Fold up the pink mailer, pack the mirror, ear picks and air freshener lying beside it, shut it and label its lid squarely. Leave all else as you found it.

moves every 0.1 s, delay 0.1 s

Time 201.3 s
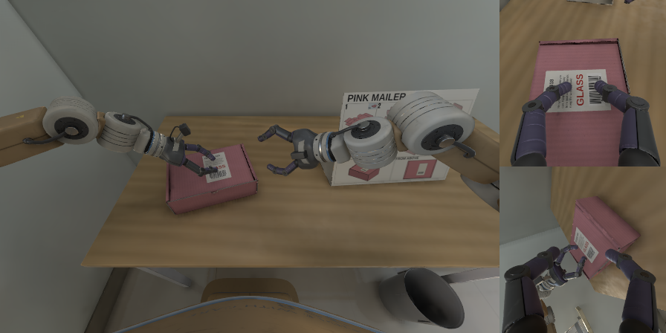C549 R515583338433557548532580449066t500459646i500541646e613557296 L473595342571567523530500405043t500531646i500471647e383543287 E500549

L466479477
L461482472
L461483472
L461483472
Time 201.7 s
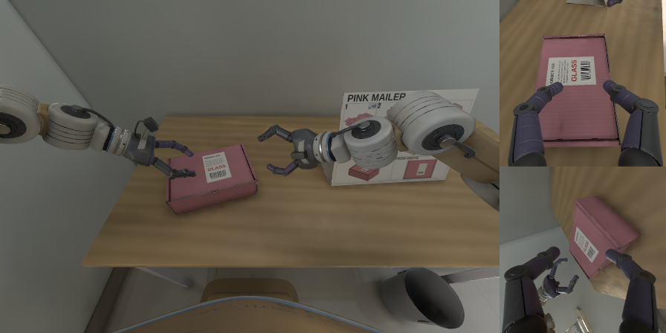C549 R515583338433557548532580449066t500459646i500541646e613557296 L457587331571567523531500405058t500538646i500463647e371539273 E500549

L463484474
L478489483
L493496493
L501499499
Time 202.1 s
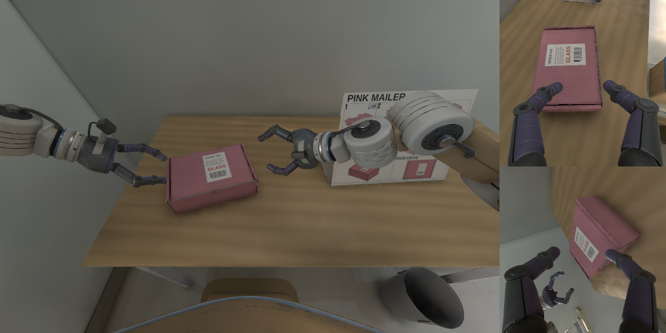C549 R515583338433557548532580449066t500459646i500541646e613557296 L447583324571567523530500405059t500538646i500463647e366538262 E500549

hold
hold
hold
R506490491t500488500i500512500 L497492488t500511500i500488500
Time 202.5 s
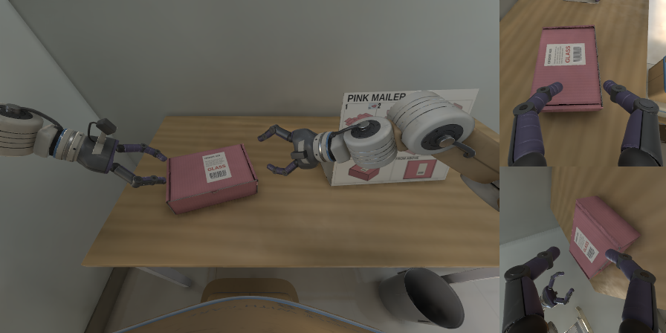C549 R515583338433557548532580449066t500459646i500541646e613557296 L447584324571567522530500405059t500538646i500463647e366538262 E500549

R511482483t500477500i500523500 L494486477t500523500i500476500
R512480479t500479500 L493483471t500524500i500475499
R512480479 L493483471i500483499
R512480480 L493484473
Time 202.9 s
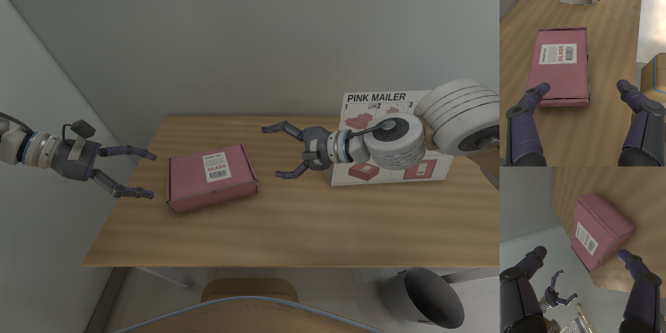C549 R520575330433557548532580450110t500436646i500562647e617550295 L443577313571567523530500405107t500563646i500439647e363537251 E500549

R511482483 L494485476
R507488489 L497490484
hold
hold
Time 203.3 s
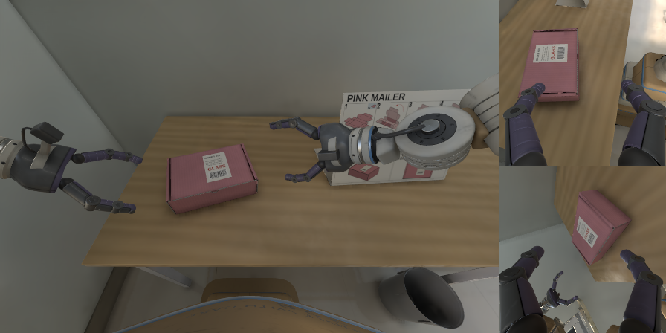C549 R523570326433557548532580449112t500435646i500564646e620546294 L442573307571567523530500405111t500564646i500436647e362536245 E500549

hold
R501498498
hold
hold
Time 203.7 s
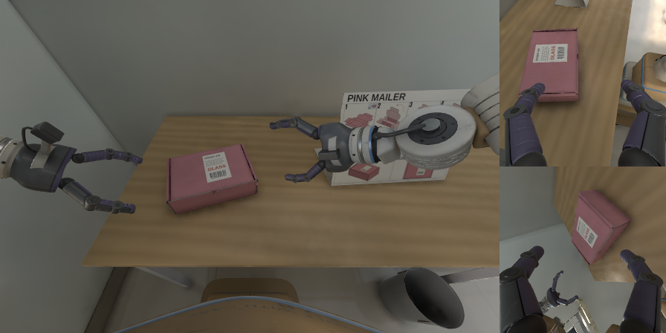C549 R523570326433557548532580449112t500435646i500564646e620545294 L442574307571567522530500405111t500564646i500436647e362536245 E500549

hold
hold
hold
hold
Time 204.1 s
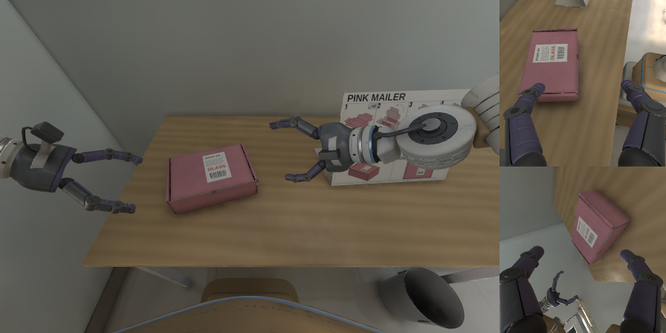C549 R523570326433557548532580449112t500435646i500564646e620545294 L442574307571567522530500405111t500564646i500436647e362536245 E500549

hold
hold
hold
hold
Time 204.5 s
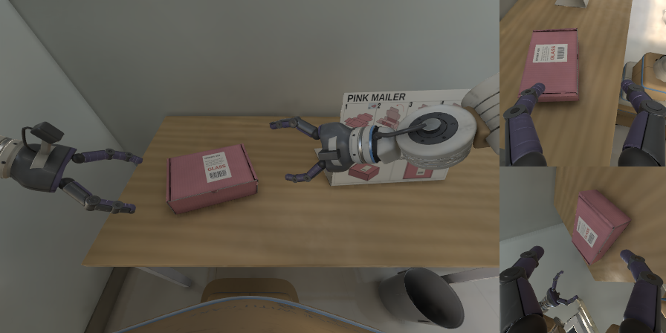C549 R523570326433557548532580449112t500435646i500564646e620545294 L442574307571567522530500405111t500564646i500436647e362536245 E500549

done
